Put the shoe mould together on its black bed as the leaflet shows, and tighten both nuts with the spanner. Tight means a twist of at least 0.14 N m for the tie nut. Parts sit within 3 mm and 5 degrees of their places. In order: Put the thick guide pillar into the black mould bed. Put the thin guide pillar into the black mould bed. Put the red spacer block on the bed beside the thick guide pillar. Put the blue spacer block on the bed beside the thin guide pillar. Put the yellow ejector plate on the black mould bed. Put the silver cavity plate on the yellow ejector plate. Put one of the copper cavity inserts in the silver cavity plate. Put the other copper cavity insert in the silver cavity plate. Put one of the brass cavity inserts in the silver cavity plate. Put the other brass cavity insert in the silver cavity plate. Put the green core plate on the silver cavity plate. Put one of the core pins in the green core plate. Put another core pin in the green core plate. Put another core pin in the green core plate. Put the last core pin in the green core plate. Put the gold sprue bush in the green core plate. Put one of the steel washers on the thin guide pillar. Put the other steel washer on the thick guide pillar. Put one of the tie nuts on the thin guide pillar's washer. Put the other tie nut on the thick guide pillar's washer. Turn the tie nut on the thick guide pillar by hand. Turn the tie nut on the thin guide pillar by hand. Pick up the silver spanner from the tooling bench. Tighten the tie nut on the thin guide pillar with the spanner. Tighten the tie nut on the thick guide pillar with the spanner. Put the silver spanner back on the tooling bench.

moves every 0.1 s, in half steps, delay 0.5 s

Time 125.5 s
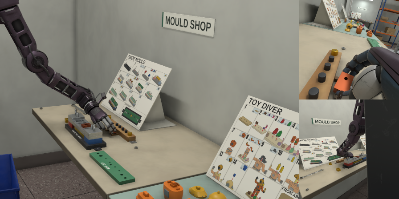C516 R462647644557581491525472407030t513515605i520557605m505557605r492533553l482533548e384577644

R500476503
R499480501r499501498l500501499
hold
hold
hold
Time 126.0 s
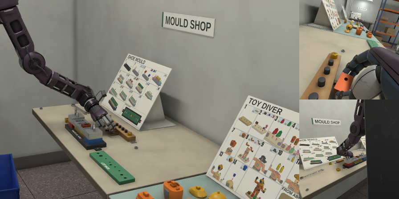C516 R462643644557582491525472407030t512515605i520557605m505557605r492533550l483533545e380578643

R493490510497488508500r500501499l500501499
R484482518494472517500
R472484526489454527500e452516457
R468490533483442535500e471512431
R462496541476432539500e490506425
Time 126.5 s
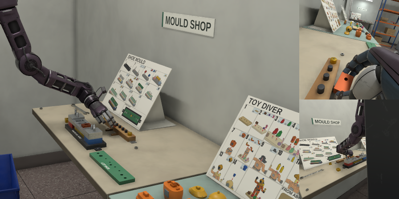C516 R462640645557582491525472407030t512515605i520557605m505557605r492534548l482534544e379579642

R459502547472426540500r500501500e496502438
R459502550465426536500e500498456
R457500551461426531500
R455502551455424526500
R453504552453424520500
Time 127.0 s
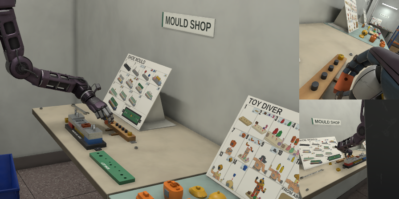C516 R456638651539592500561474425030t512514605i520557605m505557605r492535547l482535543e371582630

R455504551452426513500
R455504551452426504500
R452504551451426497500
R449504551451426491500
R448506549452426484500
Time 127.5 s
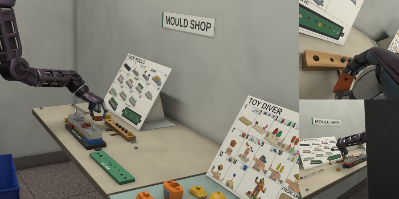C516 R443639664515597481599484497030t512515605i520557605m505557605r492536547l482535543e372581622

R449510545457428480500
R459522536468442481500
R472532523478460485500
R484526512490480493500
R494512505497492497500
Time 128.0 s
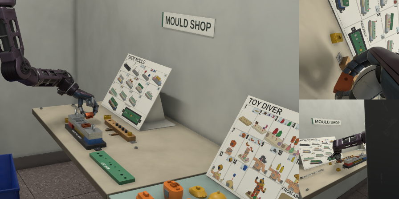C516 R432639675536583458581494558030t512515605i520557605m505557605r492536547l482535543e373581621

hold
hold
R499498501
R499500501500502503500
R501506501
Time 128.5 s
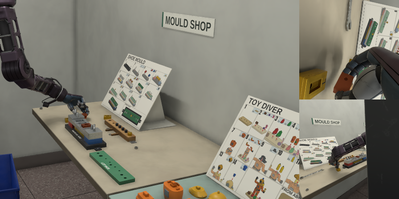C516 R426644682562568461553501585030t512515605i520557605m505557605r492536547l482535543e373581622

R501510501500502503500
R500510503
R500506503
R499504501
R499502501
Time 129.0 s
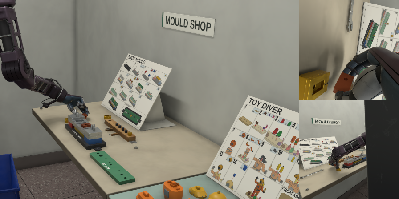C516 R426645682561568460553501585030t512515605i520557605m505557605r492536547l482535543e373581622

hold
hold
Rt501510498i500496499m500495498
Rt500503500i500499500m500498500
Rt500499500i500501500m500501500
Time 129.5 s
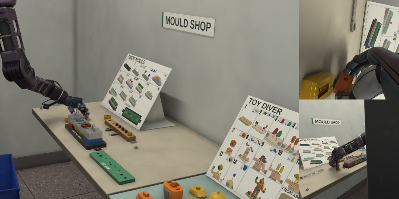C516 R426647682561569460554502584030t512515605i520557605m505557605r492536547l482535543e373581623

Rt500497500i500503500m500503500
Rt500495500i500505500m500505500
Rt500493500i500510500m500512500r500500503l500498502
Rt500497500m500510500r500499503l500499502
Rt500501500r500500504l500498505
Rm500501500r500499504l500499503
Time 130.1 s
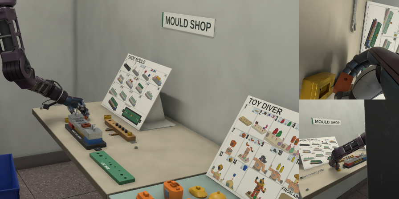C516 R426647682561569460554502584034t513512605i520559605m505559606r492536547l482535543e373581623

Ri500501500r500500503l500500501
R499498501l501500501
R499492501r500500502
R499484501
R500474503l500500501
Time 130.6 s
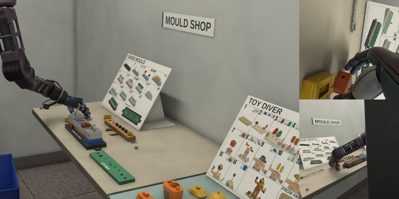C516 R426647682561569460554502584047t513509605i520568605m505569606r492535552l482533547e373581623

R500468503r500499501l500500502
R499476501
hold
hold
hold
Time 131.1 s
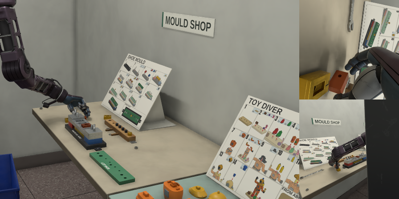C516 R426643682561569460554502584046t513510605i520568605m505569606r492535554l482533548e373581621

R500498500505500511500
R501494499515500525500
R506490497524502540500
R507490496531502550500e544480453
R507488496536500556500e558470448
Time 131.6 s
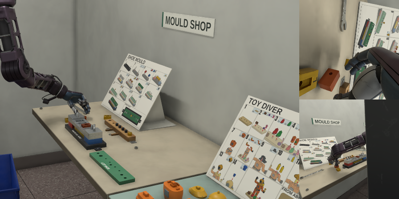C516 R426641682560569460554502584046t513510605i520568605m505569606r492534555l482533550e373581620

R506488495538500561500
R509488495540500563500
R507488496539500562500
R506490495532502552500
R506494495526502539500
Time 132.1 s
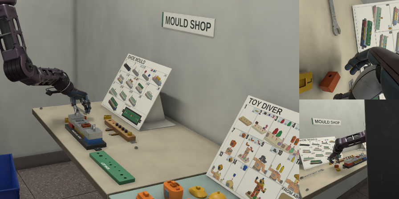C516 R426639681531592478553502584046t513510605i520568605m505569606r492534555l482533550e381577610

R504496496522500535500
R503496497520500533500
R504498496519502532500
R504500496519502532500
R503498497519502532500
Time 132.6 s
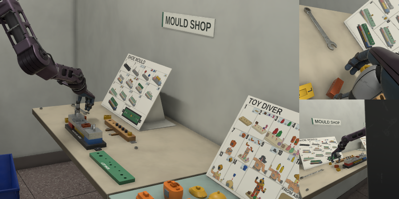C516 R426637681484598508553501585046t513510605i520568605m505569606r492534555l482533550e397566602

R501500501520500530500
R500514500520500530500
R500526500519500526500
R499520501512500516500
R499508501
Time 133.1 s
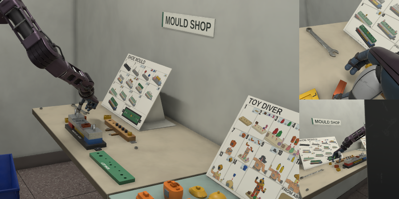C516 R427636680458587525553502585046t513510605i520568605m505569606r492534555l482533550e403563603

hold
hold
hold
R499512501
R500524503500500500500
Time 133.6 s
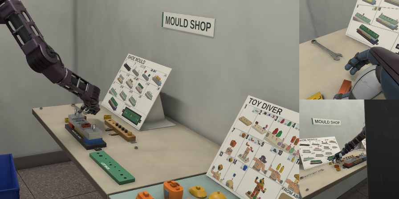C516 R427640680443574535553500585046t513510605i520568605m505569606r492534555l482533550e400568612

R500528503
R499524501
R497520500
R496514501
R499506501
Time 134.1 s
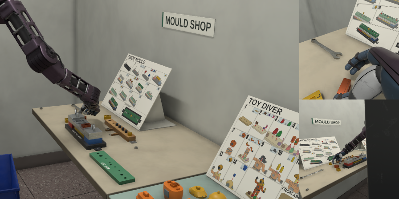C516 R427642680443574535553500585046t513510605i520568605m505569606r492534555l482533550e400569615

hold
hold
R499500501
hold
hold
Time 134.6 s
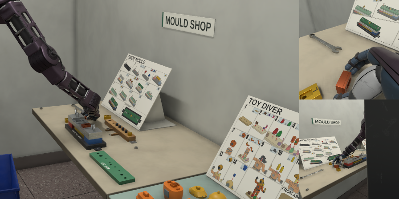C516 R427647680443574535553500585046t513510605i520568605m505569606r492534555l482533550e400570620

Rt500505499i500495500m500494499
hold
Rt500505500i500495500m500494500
Rt500504500i500495500m500495500
Rt500504500i500495500m500495500
Rt500504500i500495500m500495500
Rt500499500i500498500m501500500
Rt500504499m500498499
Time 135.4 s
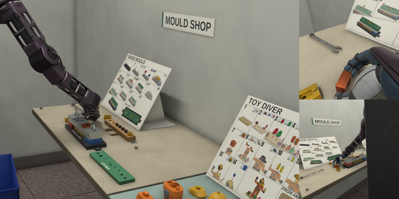C516 R427647680443574535553500585036t513514604i520564605m505563605r492534555l482533550e400570621

Rt500510498i499497499m500496498r500500498l500500498
Rt501513498i499496499m499495498
R499496501i499495499r500500497l501500498
R499492501t501512498i500494499m500494498l501500498
R499488501493500490500r500500498
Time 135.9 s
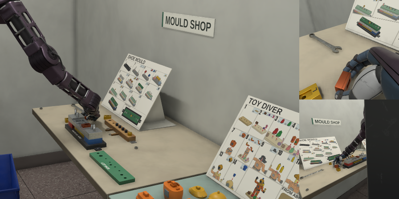C516 R427647680443574535553500585031t513516604i520560605m505560605r492534555l482533550e400570621

R497486503481500471500r500500498l500500498
R491486503474500461500e514474427
R489488505479500463500r500500498l500500498e524468447
R491492505483500470500
R493494507485500473500r500500498l500501498
R491494508485500473500e488504487
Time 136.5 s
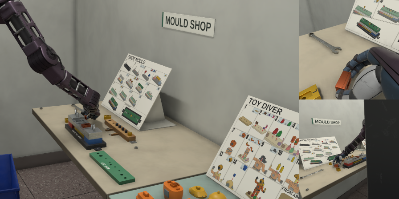C516 R427645680450581530553501585030t513517604i520559605m505560605r492534551l483533546e399569613

R488494508483498470500e447534490
R490498507476500460500r499501499l500501499e415556500
R493502504472502452500e401560514
R493506504468502445500
R490512504461502438500
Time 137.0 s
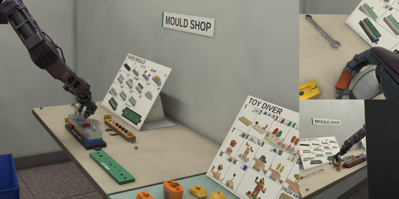C516 R426644681476596515552500585030t513517604i520559605m506560605r492533549l482534544e403564605

R491514505462502439500m499494499r500501499
R491514505468500448500
R493510504476500462500
R494508503485500478500
R497506503493498490500
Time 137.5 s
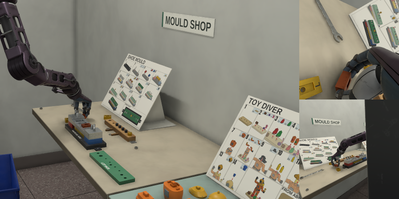C516 R425645681518598489553500585030t513517604i520559605m506560605r491534548l482535543e379578610

hold
R499500501499500499500
R499500501
hold
Rt501508499i499496499m500496499r500501500
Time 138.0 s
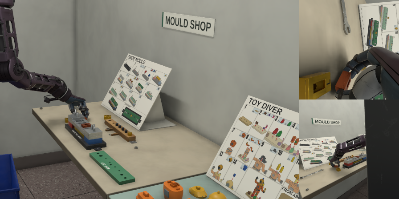C516 R425647682545585473553499585030t513517604i520559605m505559606r491535547l482535543e367582618

Rt500502500i500499500m500499500r500501500
Rt500499500i500501500m500501500r500499500
Rt500497500i500504500m500504500r500499500
Rt500495500i500506500m500507500
Rt500492500i500508500m500509500r500499502l500498502
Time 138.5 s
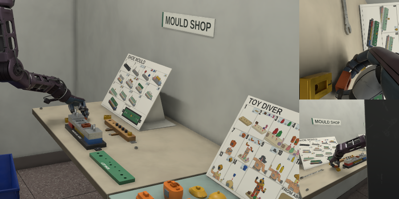C516 R425647682545585472553500585030t513517604i520560605m505559606r491535547l482535543e367582618

Rt500496500m500506500r500499505l500498504
Ri500503500r500499504
hold
Rr500501503l501500501
R499498501m500499500r500501503l501500501
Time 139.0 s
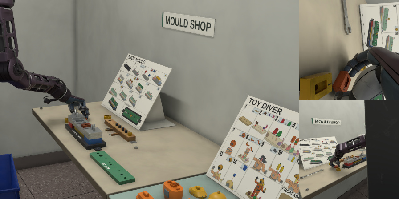C516 R425647682545585472553500585042t513512604i520566605m505566606r492534548l482534543e367582618

R499492501l500500501
R499484501r500500502l500500501
R499472501l500500501
R499468501l500500501
R500478503l500500501
Rl500500502
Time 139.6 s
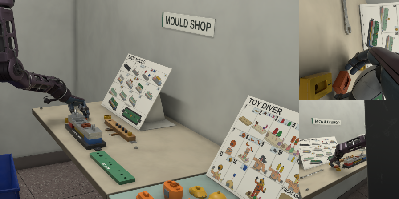C516 R425647682545585472553500585046t513510604i520569605m505569606r492534554l482533547e367582618

R500498503
hold
hold
R501494499505500509500
R503486497512500522500
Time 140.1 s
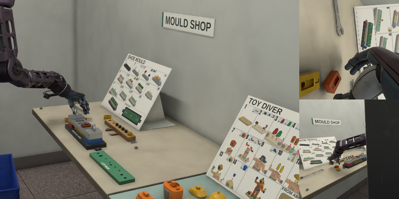C516 R425641682545585472553500585046t513510604i520569605m505568606r492534555l482533549e367581616

R507478496523502539500
R511470495532502552500
R509480495534502553500
R507500496528502545500
R504510499517502530500
hold
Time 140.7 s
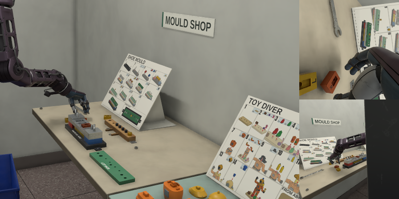C516 R425639681536591478553500585046t513510604i520569605m505568606r492534555l482533550e372580611

R499502501503500503500
hold
hold
R499514501
R499530501499498499500
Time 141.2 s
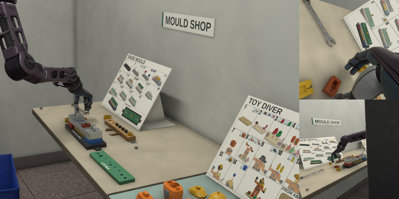C516 R426638681500600499555500584046t513510604i520569605m505568606r492534555l482533550e384575605

R499536501
R499532501
R499524501
R499518501
hold
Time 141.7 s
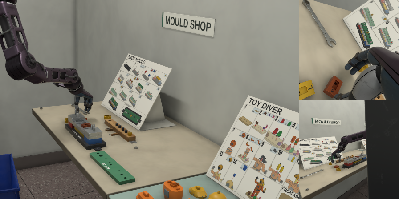C516 R426640681500600500554500584046t513510604i520569605m505568606r492534555l482533550e383575606

hold
hold
Rt500505500i500495500m500494499
hold
Rt500505500i500495500m500494500
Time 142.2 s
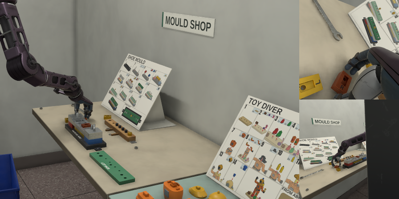C516 R425647681500600500554500584046t513510604i520569605m505568606r492534555l482533550e383576608

Rt500504500i500495500m500495500
Rt500504500i500495500m500495500
Rt500504500i500494500m500495500
Rt500499500i500494500m501500500
Rt500504499i499498499m500499499l501500499
Rt500510498i499497499m500497498r500500498l501500498
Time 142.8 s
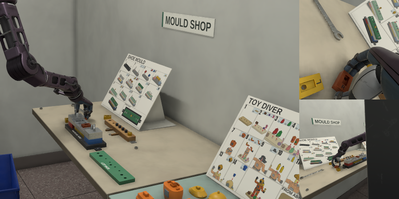C516 R425647681501600500554500584035t513515604i520563605m505562605r492534555l482533550e383576608

Rt501512498m500496499
R500490500i500496499m500496499r500500497l501500498
R500474500t501509499l501500498
R500452497m500495499r500500498
R500430492500504500500i499495499r500500498l500500498
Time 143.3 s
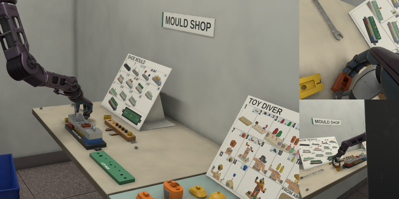C516 R425647681501600500554500584032t513515604i520559605m505560605r492534555l482533550e383576608

R502416476500508500500
R507410455500516500500r500500498l500500498
R512418434500522500500e498468431
R515434414500530500500r500500498l500500498
R516456400500534500500
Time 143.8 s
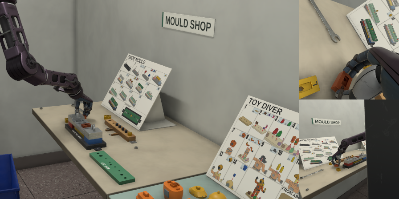C516 R426640680501600500554500584030t513517605i520560605m505559605r492534552l483533547e383574604

R517474393499538501500
R517498396499536501500r500501499l500501499
R517526401500534500500
R512550423500528500500
R507562458500516500500
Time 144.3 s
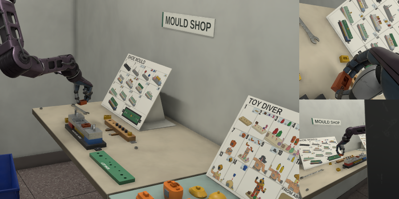C516 R428620664501600500570500572030t513517605i520560605m505559605r492534549l482533544e380566586

R502554484i500496499r499501499l500501500
hold
R500506503
R500500503
hold
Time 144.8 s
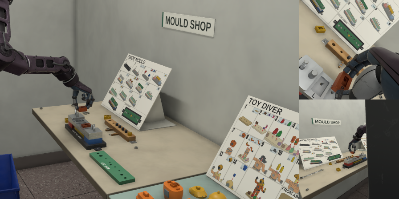C516 R432625639500600501587500549030t513517605i520559605m505559605r492535548l482534543e371562578

hold
R501506504503498509500
R504514504505496514500
R506514500
R503512500501498504500
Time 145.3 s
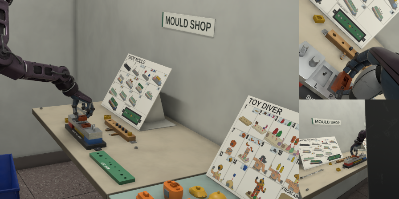C516 R432630638500600500587500548030t513517605i520559605m506559605r491535547l482535543e371564579

R499508501
hold
R499502501497500497500
R501500501496500493500
R500502503495500489500
